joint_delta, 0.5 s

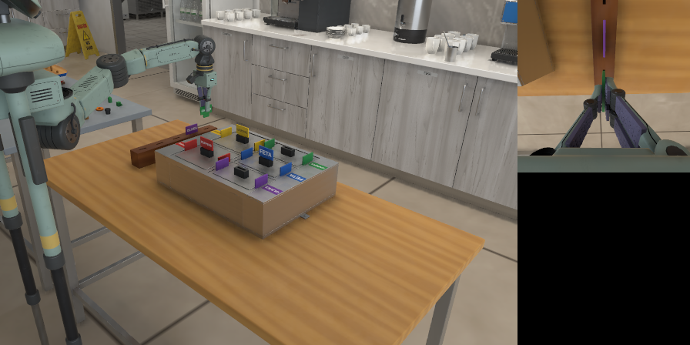R joints -36 103 91 52 -101 -97 -16, 883 108 151, 1 1 -100, 2 100 1, 3. Torso joints 603. Base. Camera -286 -1261 750, 66 61 -44, 68 -73 2

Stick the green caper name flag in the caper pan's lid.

R519535502456479469520497
